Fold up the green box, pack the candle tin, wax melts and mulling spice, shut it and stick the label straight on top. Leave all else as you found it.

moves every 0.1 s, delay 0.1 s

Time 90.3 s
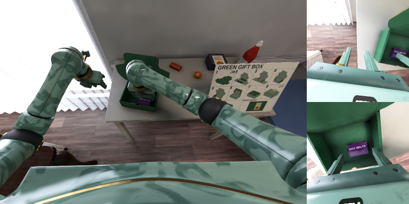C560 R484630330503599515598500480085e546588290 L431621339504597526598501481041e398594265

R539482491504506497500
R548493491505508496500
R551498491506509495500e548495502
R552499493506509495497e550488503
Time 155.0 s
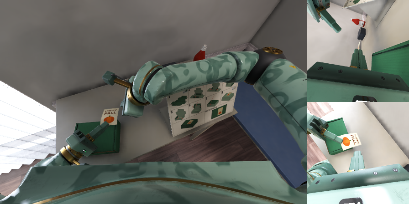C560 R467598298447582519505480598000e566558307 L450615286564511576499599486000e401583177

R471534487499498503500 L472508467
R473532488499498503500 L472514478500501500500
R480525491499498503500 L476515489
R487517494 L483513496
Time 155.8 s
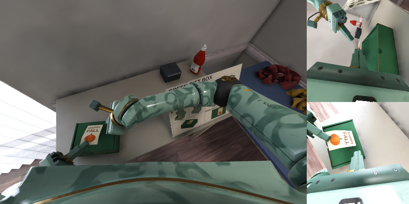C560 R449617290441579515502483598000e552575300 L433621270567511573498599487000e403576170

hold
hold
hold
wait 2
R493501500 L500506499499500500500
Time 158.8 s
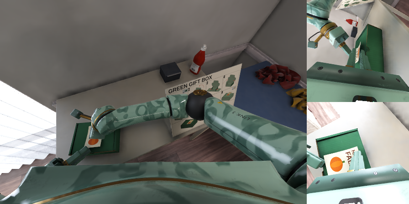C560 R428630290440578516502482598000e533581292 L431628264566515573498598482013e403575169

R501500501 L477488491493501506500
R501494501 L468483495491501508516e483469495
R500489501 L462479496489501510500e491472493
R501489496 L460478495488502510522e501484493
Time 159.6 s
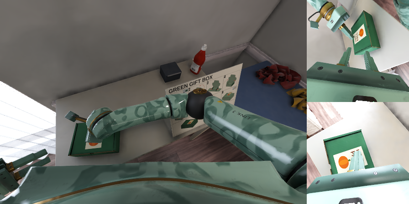C560 R429626284441579516503483598000e532580292 L404613258561551561473586456040e399558163

R501516492 L494497499
R500513498
hold
hold
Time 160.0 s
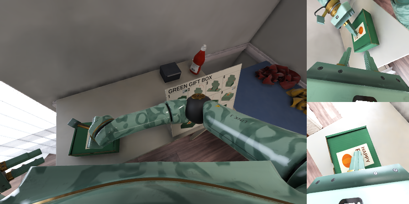C560 R429630281440578516503482598000e532583290 L401612257560553560471584454040e398558164

R501507499499500499500
R501504499
R501499499
R501494499
R501489500
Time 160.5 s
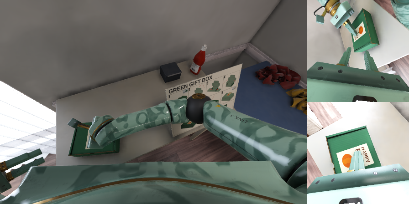C560 R429630281440579515503483598000e533583290 L401612257560553560472584454040e399558164

R500489496
R500491489
R501497484
R502506480
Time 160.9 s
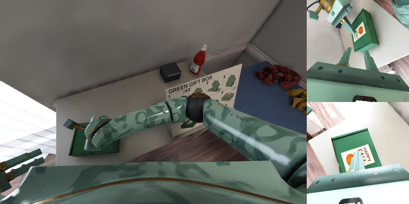C560 R429626278441579515503483599000e532582290 L401612257560553560472584454040e399558164

R502513484
R501516492
R501513498
hold
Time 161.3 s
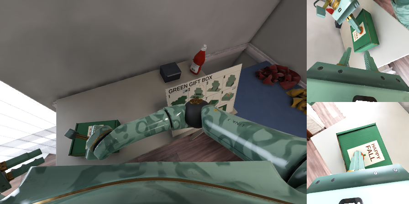C560 R430631273440579515503483598000e532586287 L401612257560553560472584454040e399558164

hold
hold
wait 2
R501497501
R502487504500500498510e499491509
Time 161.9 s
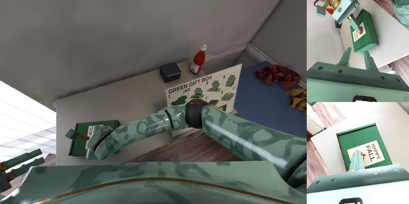C560 R430631273440578516503483598000e532586287 L401612257560553560472584454040e399558164

R508474511500500499508e505485516
R518469517500500498507
R529475525500500497500
R537485530500500497520
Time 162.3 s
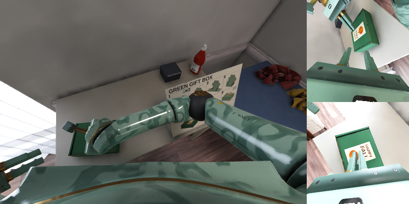C560 R434621277442580516503482598006e535580293 L401612257560553560472584454040e399558164

R540488533500500497500
R540489533500500496510
R539489532500500496500
R537490530500500497504
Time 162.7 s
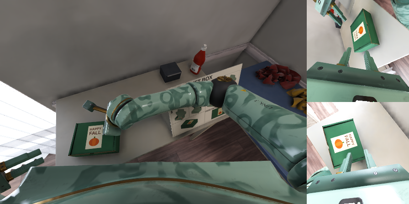C560 R450615291446582516502482598036e551574300 L401612257560553560472584454040e399558164

R529492524500500497500
R520494516
R510497508
hold
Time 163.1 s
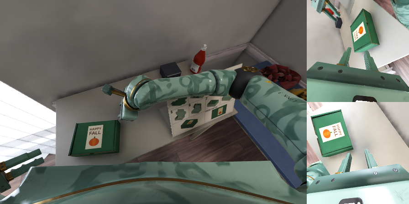C560 R463612301449584516501482598040e563568303 L401612257560553560472584454040e399558164

hold
hold
hold
hold
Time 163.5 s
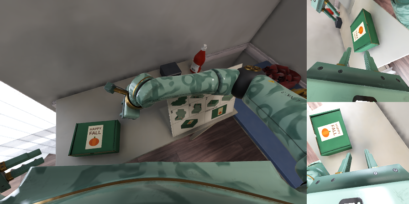C560 R464612302449585516501482598040e564568303 L401612257560553560472584454040e399558164

R500500499
hold
hold
hold
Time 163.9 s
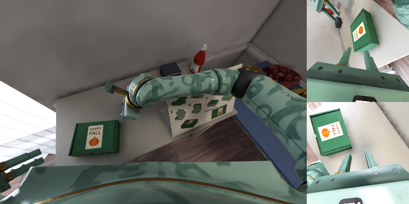C560 R464612302449585516501482598040e564568303 L401612257560553560472584454040e399558164

done
